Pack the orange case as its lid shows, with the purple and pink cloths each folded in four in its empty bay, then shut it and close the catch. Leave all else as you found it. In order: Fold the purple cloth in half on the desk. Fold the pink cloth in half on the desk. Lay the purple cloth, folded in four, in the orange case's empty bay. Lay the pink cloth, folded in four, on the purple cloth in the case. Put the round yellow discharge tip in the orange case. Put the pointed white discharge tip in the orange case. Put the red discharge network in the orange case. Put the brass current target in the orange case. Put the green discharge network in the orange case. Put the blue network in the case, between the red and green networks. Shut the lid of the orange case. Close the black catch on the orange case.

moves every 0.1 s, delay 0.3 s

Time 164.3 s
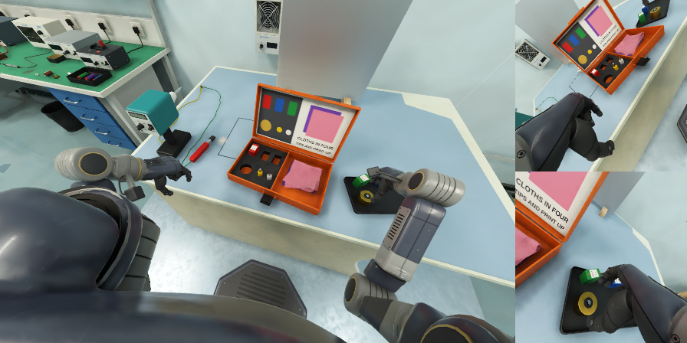C555 R600631323500600500542500591064t515507625i524586626m507587625r490540566l479539560e565630246 L435619320500600500433500425034t515486624i515420626m507456574r490460566l478461559e417626255

R499517500t500504500i500495500m500495500
R498533500500501499500
R499532499t500504500m500495500
R500522499t500504500i500495500m500495500
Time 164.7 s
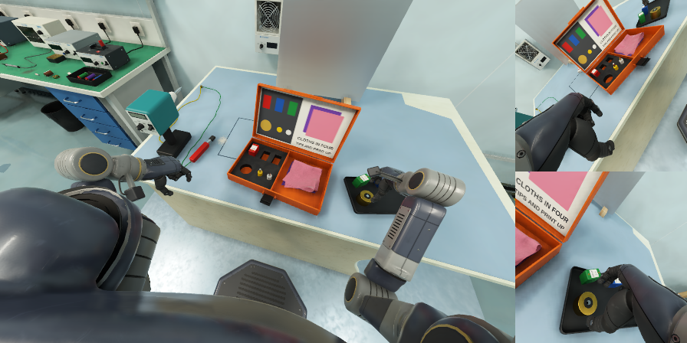C555 R600634323500600500542500591063t515508625i524585626m507586625r490540566l479539560e564631245 L435619320500600500433500425034t515486624i515420626m507456574r490460566l478461559e417626255

R500511499t500504500i500495500m500495500
Rt500504500i500495500m500495500
Rt500504500i500494500m500495500
Rt500504500i500494500m500495500
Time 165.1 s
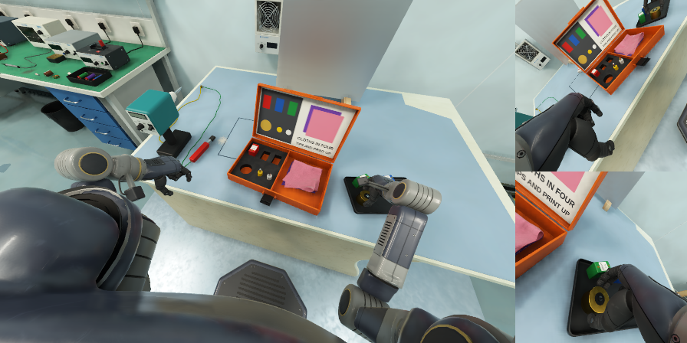C555 R599644323501600500543500590049t515514625i524578626m507578625r490540566l479539560e560632240 L435619320500600500433500425034t515486624i515420626m507456574r490460566l478461559e417626255

Rt500501500i499499500m500499500
R500501499t501511498i499495499m500495498r500500499l500500499
Rt502523496i499490498m499490497r500500497l501500497
Rt502530493i499486497m499486496
Rt502528493r500500497l501501497
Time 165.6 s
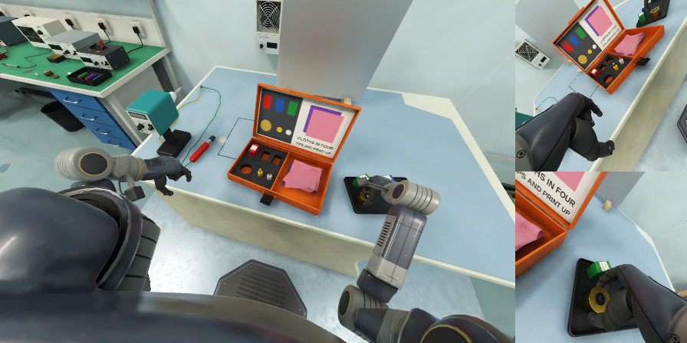C555 R599644323501600500543500590045t515515625i524575626m507576626r490540565l479539560e560632240 L435619320500600500433500425034t515486624i515420626m507456574r490460566l478461559e417626255

Rt502530492i498484496m500484495r500500497l501500497
R500497500l500500498
R500478500r500500497l500500498
R498458501
